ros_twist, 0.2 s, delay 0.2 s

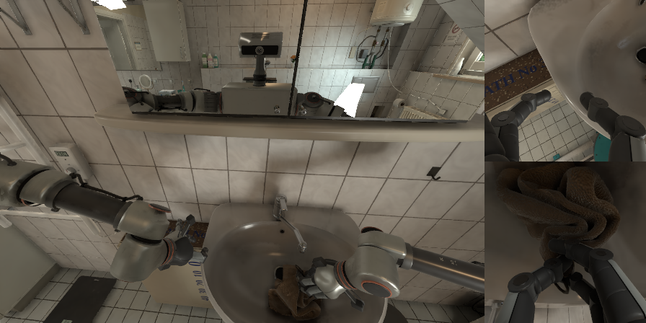R 403 -174 842, 27 42 -87, -84 54 0, 0, tips 0 0 142, 23 -10 140, 0 16 150, -23 -7 142. L 447 173 918, 58 -26 -77, -52 -84 -11, 36, tips 0 28 145, 23 -102 129, 0 -26 147, -23 -103 129. Base. Head 4 33. Camera 139 6 1451, 84 6 -54, 7 -100 0

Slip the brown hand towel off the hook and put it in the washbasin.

right_twist: {linear: {x: 0.006, y: 0.004, z: -0.032}, angular: {x: 0.00, y: 0.00, z: 0.00}}
right_gripper: {position: 0.000}
right_thumb: {thumb_x: 0.000, thumb_y: 0.000, thumb_z: 0.000}
right_index: {index_x: 0.000, index_y: 0.000, index_z: 0.000}
right_middle: {middle_x: 0.000, middle_y: 0.000, middle_z: 0.000}
right_ring: {ring_x: 0.000, ring_y: 0.000, ring_z: 0.000}
left_twist: {linear: {x: 0.000, y: 0.000, z: 0.000}, angular: {x: 0.00, y: 0.00, z: 0.00}}
left_gripper: {position: 0.037}
left_thumb: {thumb_x: 0.000, thumb_y: 0.000, thumb_z: 0.000}
left_index: {index_x: 0.000, index_y: 0.000, index_z: 0.000}
left_middle: {middle_x: 0.000, middle_y: 0.000, middle_z: 0.000}
left_ring: {ring_x: 0.000, ring_y: 0.000, ring_z: 0.000}
cmd_vel: {linear: {x: 0.000, y: 0.000}, angular: {z: 0.00}}
head: {pan: 0.00, tilt: 0.00}
